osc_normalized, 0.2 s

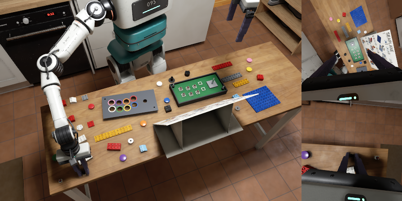R 506 -626 21, 24 -8 -97, -33 -94 0, 23. L 480 199 413, 0 0 -100, 86 -50 0, 128. Base. Camera 928 -543 1046, -46 31 -83, 57 82 -1

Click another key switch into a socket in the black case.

[0.000, 0.000, 0.000, 0.000, 0.000, 0.013, 1.00, 0.000, 0.000, 0.000, 0.000, 0.000, 0.000, -1.00, 0.000, 0.000, 0.000]
